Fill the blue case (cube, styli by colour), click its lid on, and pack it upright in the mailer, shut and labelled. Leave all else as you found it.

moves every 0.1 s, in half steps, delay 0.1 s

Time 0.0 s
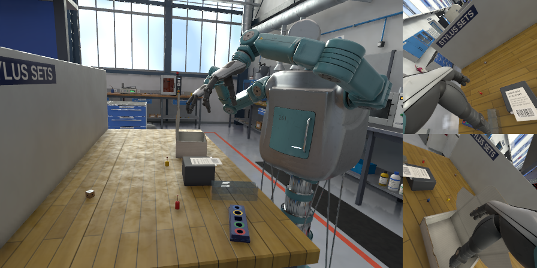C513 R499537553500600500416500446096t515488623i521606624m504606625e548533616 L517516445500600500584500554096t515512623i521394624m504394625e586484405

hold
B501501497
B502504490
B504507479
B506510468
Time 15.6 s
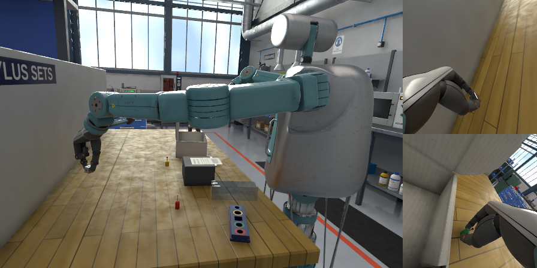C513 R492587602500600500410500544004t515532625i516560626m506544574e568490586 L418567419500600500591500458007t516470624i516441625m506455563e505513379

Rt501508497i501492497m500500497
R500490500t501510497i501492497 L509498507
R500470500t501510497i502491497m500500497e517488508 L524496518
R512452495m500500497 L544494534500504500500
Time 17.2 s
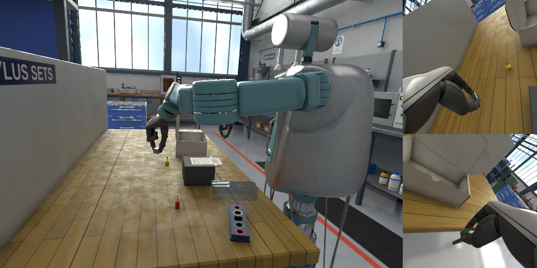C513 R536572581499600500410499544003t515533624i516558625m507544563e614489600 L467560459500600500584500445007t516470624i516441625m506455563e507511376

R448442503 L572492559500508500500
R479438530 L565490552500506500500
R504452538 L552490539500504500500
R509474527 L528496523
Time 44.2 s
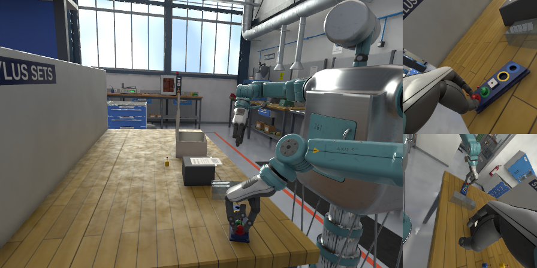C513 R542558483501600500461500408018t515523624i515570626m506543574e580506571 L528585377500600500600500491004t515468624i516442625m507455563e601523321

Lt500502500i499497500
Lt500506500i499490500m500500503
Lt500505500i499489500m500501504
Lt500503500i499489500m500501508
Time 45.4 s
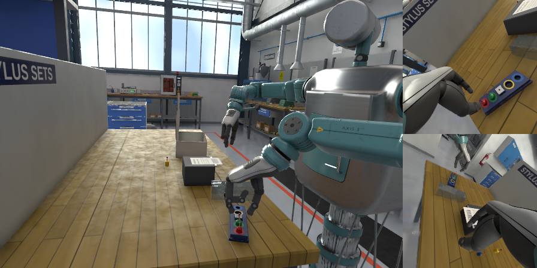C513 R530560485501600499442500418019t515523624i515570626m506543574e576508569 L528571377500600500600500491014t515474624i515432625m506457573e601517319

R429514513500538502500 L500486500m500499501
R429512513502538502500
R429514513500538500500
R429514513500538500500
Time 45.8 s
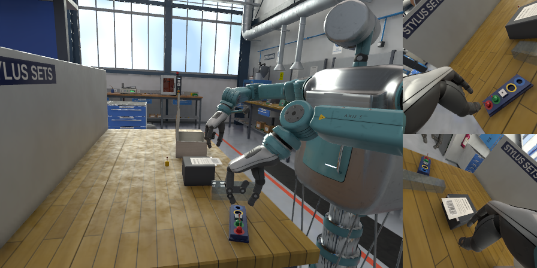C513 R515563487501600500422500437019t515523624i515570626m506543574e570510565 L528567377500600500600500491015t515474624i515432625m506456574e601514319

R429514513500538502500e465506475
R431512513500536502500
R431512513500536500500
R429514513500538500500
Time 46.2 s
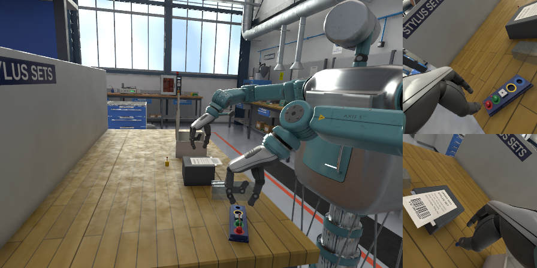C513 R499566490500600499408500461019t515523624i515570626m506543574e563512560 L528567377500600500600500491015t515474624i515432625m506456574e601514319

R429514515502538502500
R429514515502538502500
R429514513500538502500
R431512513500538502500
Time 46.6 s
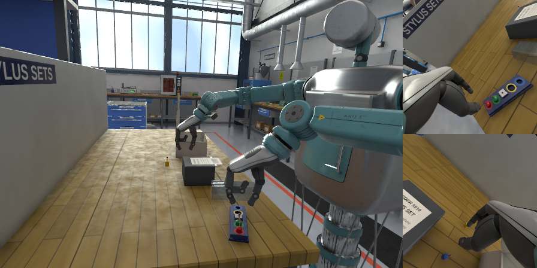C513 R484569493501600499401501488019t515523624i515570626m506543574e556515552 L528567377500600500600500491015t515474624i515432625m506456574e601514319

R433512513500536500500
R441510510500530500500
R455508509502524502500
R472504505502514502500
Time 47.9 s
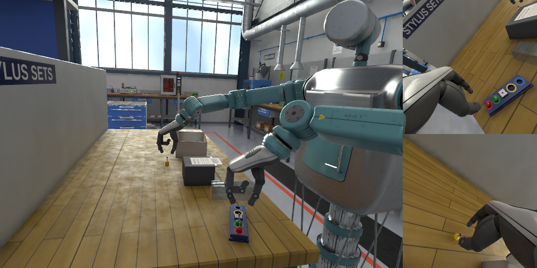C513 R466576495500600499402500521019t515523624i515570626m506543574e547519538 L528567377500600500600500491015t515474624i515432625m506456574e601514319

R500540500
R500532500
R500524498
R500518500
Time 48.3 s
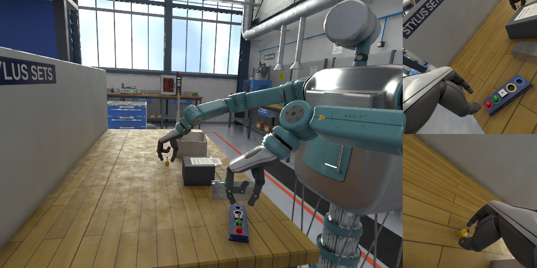C513 R467585495500600499402500521019t515523624i515570626m506543574e547523537 L528567377500600500600500491015t515474624i515432625m506456574e601514319

R500512500
hold
hold
hold
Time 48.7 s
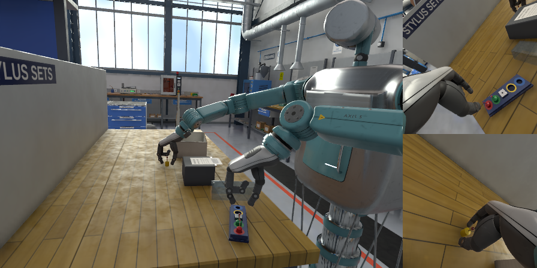C513 R467587495500600499402500521019t515523624i515570626m506543574e547524536 L528567377500600500600500491015t515474624i515432625m506456574e601514319

hold
Rt500505500i500494500
hold
Rt500505500i500494500
Rt500504500i500494500
Rt500504500i500494500
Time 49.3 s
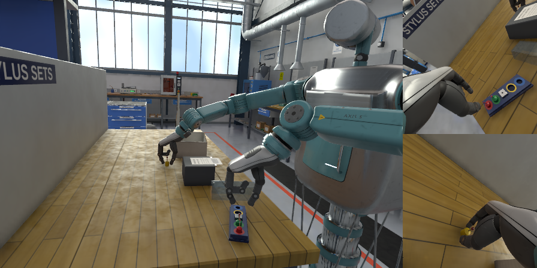C513 R467587495500600499402500521011t515528624i515564626m506543574e547524536 L528567377500600500600500491015t515474624i515432625m506456574e601514319

Rt500504500i501493500
Rt500504500i501493500
Rt500502500i500496499
Rt501506498i501493497m500500498
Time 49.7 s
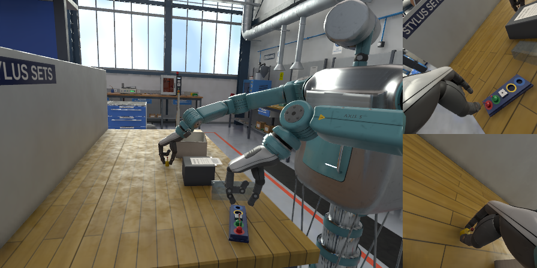C513 R467587495500600499402500521006t515531625i516559627m506543574e547524536 L528567377500600500600500491015t515474624i515432625m506456574e601514319

Rt501510497i501491496m501500497
R500490500 L509498493500498500500
R500470500t501511497i502490497m500500497 L524492482500496500500
R503448494m500500497 L547484467500494500500
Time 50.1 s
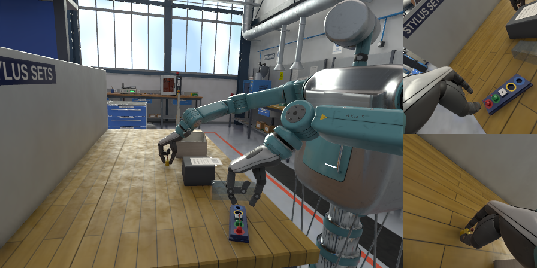C513 R467586495500600499402500521005t515531624i516558625m507544571e547524536 L529567376500600500600500492015t515474624i515432625m506456574e601514319

R512432481500498500500m500500497 L566476453500490500500
R524426459500496500500e494468505 L577472446500488500500
R540432438500492498500i501490497m500500497e492470499 L579472444500488500500
R549442425500490498500e489478491 L568476451500490498500
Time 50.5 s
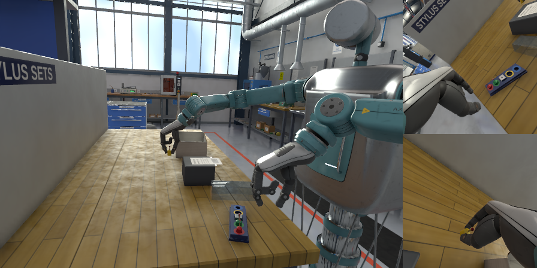C513 R472570487500600499402500517005t515531624i516558626m507544568e546517538 L545561365499600500600501500015t515474624i515432625m506456574e621510311

R550446421500490500500e484482479 L549482465500492498500
R548448419500492500500m500500497 L528490479
R552454414500492498500 L511496491
R556464412500490498500
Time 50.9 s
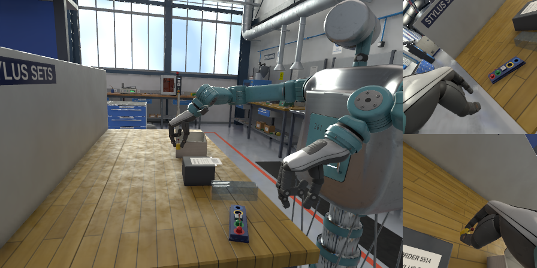C513 R481560473499600499401500512005t515531624i516558626m507544565e544514535 L553558360500600500600500504015t515474624i515432625m506456574e630508309

R555472410500490500500m500501498
R557482410500490500500e479492448
R557490408500490498500e480494444
R557496408500490498500e482498436
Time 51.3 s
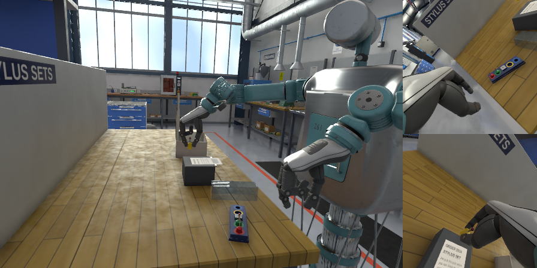C513 R494555454500600499400500505005t515531624i516558626m507545563e540513525 L553558360500600500600500504015t515474624i515432625m506456574e630507309

R557500406500490500500e483504429
R559506406500490500500e487506425
R559512408500490500500e490508423
R557520410500490500500e496512422
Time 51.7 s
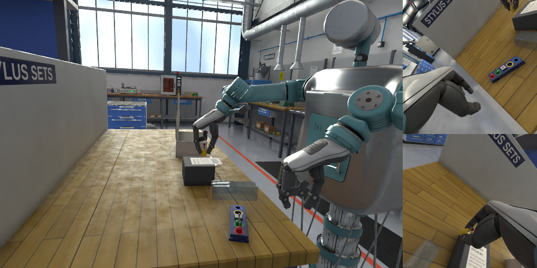C513 R507555434500600499400500497005t515531624i516558626m507545562e536513510 L553558360500600500600500504015t515474624i515432625m506456574e630507309

R556528412500490500500e502518421
R554536414500490498500e508522421
R554544414500490500500e512524422
R552548418498492500500e517526424
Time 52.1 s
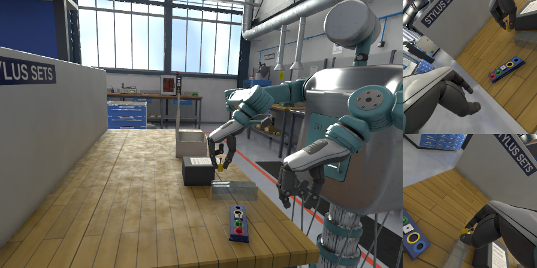C513 R520563413500600500401500489005t515531624i516558626m507545562e538518489 L553558360500600500600500504015t515474624i515432625m506456574e630507309

R549546423498492500500e519526430
R542540436500492500500e520522440
R529528451500494500500e518514456
R517516470498496500500
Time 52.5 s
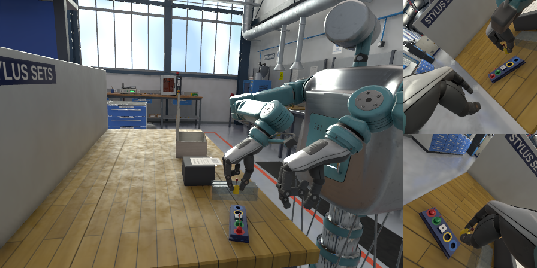C513 R529571400500600500401500484005t515531624i516558626m507545562e542522476 L553558359500600500600500504015t515474624i515432625m506456574e630507309

R507506489
R502502500
hold
R500500500
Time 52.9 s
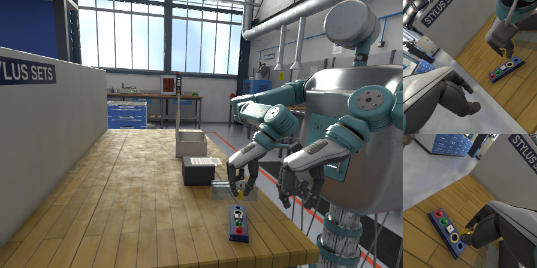C513 R530572398500600499401500483005t515531624i516558626m507545562e543523475 L553558360500600500600500504015t515474624i515432625m506456574e630507309

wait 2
R498520500
R498540498
R500548498
R500542500
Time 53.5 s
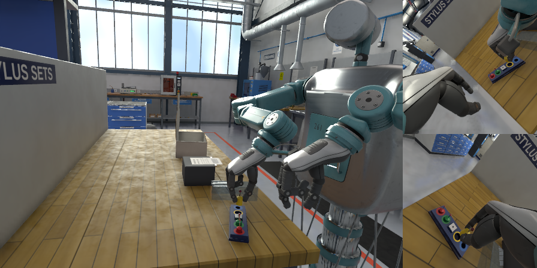C513 R530578398500600499401500483005t515531624i516558626m507545562e543525475 L553558360500600500600500504015t515474624i515432625m506456574e630507309

R500526500
hold
R500500500
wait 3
R500504500
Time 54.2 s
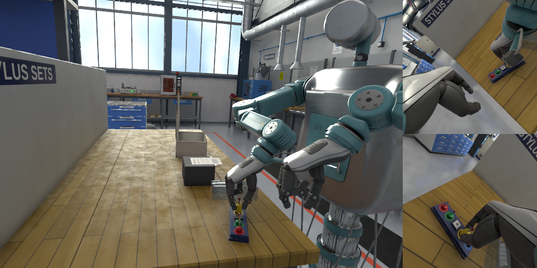C513 R530582398500600499401500483005t515531624i516558626m507545562e545528475 L553558360500600500600500504015t515474624i515432625m506456574e630507309

R500510500
R500512500
R500512500
hold
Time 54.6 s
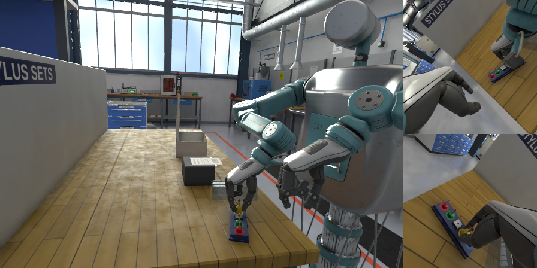C513 R530584398500600499401500483005t515531624i516558626m507545562e545529475 L553558360500600500600500504015t515474624i515432625m506456574e630507309

hold
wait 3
Rt501505499i501495499
Rt500499500i500499500
Ri500501500
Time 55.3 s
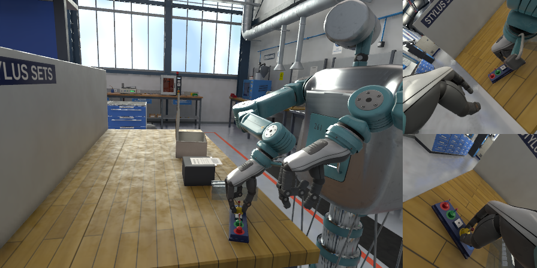C513 R530584398500600499401500483005t516531624i516558626m507545562e545529475 L553558360500600500600500504015t515474624i515432625m506456574e630507309

Rt500499500i500502500
Rt500499500i500503500
Rt500498500i499504500
Rt500491499i499512499m500499504
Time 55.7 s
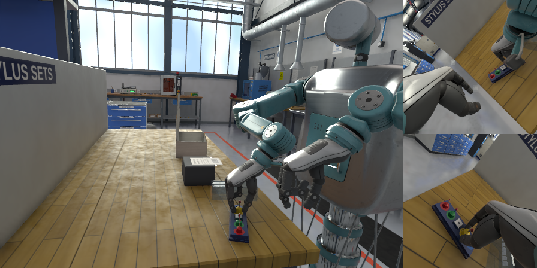C513 R530584398500600499401500483008t515529625i516559626m507545562e545529475 L553558360500600500600500504015t515474624i515432625m506456574e630507309

Rt500493500i499514499
Rt500496500i499513499m500499508
Rt500501500i500506500
R500488500i500498501m500500506
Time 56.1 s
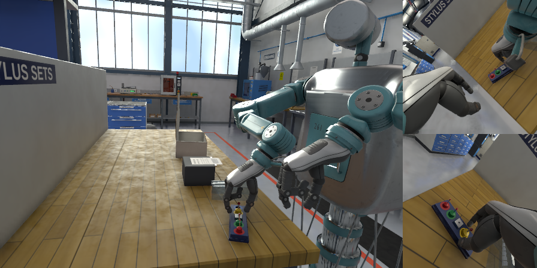C513 R530585398500600499401500483021t515522624i515573625m507543569e545530475 L553558360500600500600500504015t515474624i515432625m506456574e630507309

R500468500i500496501m500500504
R497446508i500496500
R490430525
R485428548500498500500
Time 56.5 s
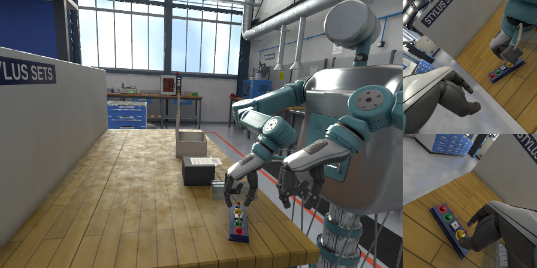C513 R530577399500600499401500483018t515524624i515570625m507543574e543525478 L553558360500600500600500504015t515474624i515432625m506456574e630507309

R477436571502496500500
R472444585502496500500
R471448589500496500500
R471454591500496498500e487472596
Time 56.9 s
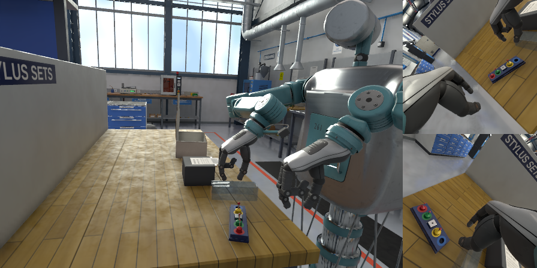C513 R525565412500600499402500481018t515524624i515570625m507543574e538521490 L553558360500600500600500504015t515474624i515432625m506456574e630507309

R469460595502496498500e496472599
R468470600502496500500e504478602
R468480600500496500500e514486605
R468490602500496500500e524490604
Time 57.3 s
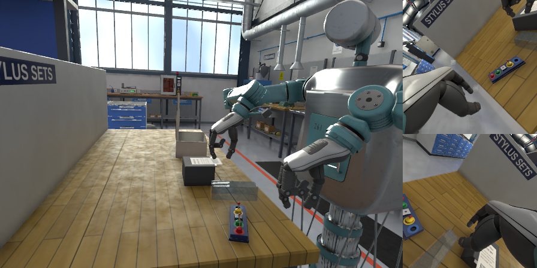C513 R517556435500600499403500478018t515524624i515570625m507543574e538515517 L553558360500600500600500504015t515474624i515432625m506456574e630508309

R466496602500496500500
R466504602502496500500
R466510602502496500500
R468518602500496500500
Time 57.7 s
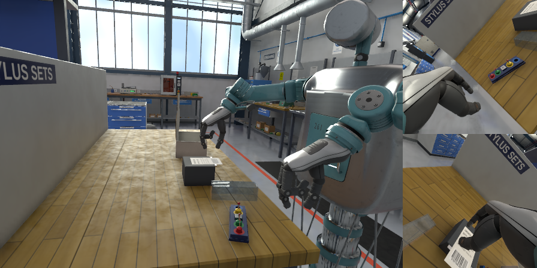C513 R510555456500600500403500475018t515524624i515570625m507543574e546514538 L553558360500600500600500504015t515474624i515432625m506456574e630507309

R468528600500496500500
R469536595500496500500
R469544594500496500500e552496559
R471548589
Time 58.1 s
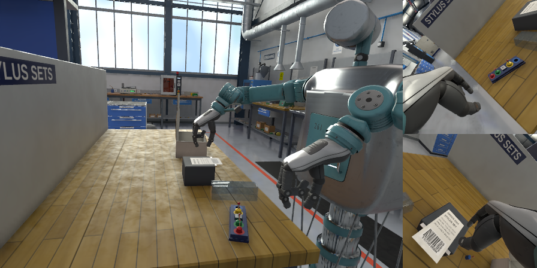C513 R504560475500600499404500472018t515524624i515570625m507543574e554515550 L553558360500600500600500504015t515474624i515432625m506456574e630507309

R472550583500498500500
R477544571500496500500
R483532552
R491518531
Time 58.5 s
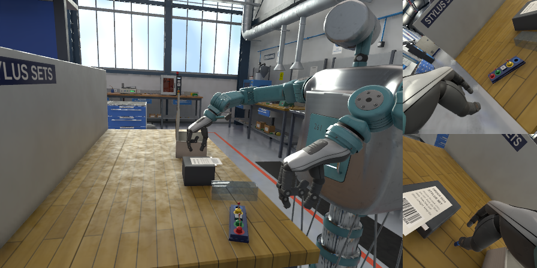C513 R497570492500600499405500470018t515524624i515570625m507543574e563515559 L553558360500600500600500504015t515474624i515432625m506456574e630508309

R497508512
hold
hold
hold
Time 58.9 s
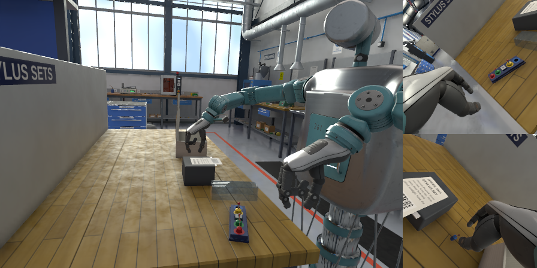C513 R496573496500600499405500469018t515524624i515570625m507543574e565515561 L553558360500600500600500504015t515474624i515432625m506456574e630508309

hold
R500516498i500499500
R502534498t500505499i501495499m500500499
R502546500t499500500i500499500m500500501
R502544500t500504499i500496499m499500500
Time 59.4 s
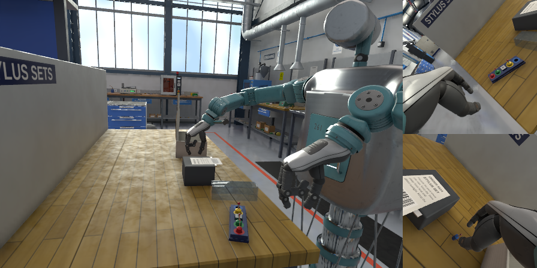C513 R496576496500600499405500469016t515525624i515569625m507543574e565516560 L553558360500600500600500504015t515474624i515432625m506456574e630508309

R500538500t500499501i500501501m499500501
R500532500t500501500i500499500
R500526500t500505499i500495499m500500498
R500520500t500499500i499500500m500501500
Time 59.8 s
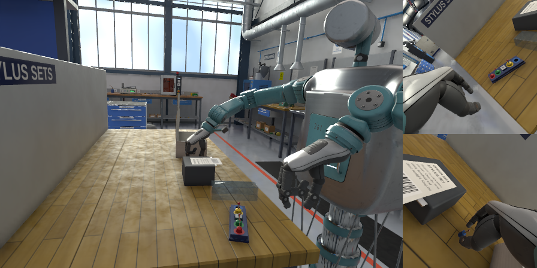C513 R497584496500600499405500469014t515526624i516568625m506543574e564519559 L553558360500600500600500504015t515474624i515432625m506456574e630508309

R500512500m500500501
Rt500497501
Rm500500501
hold
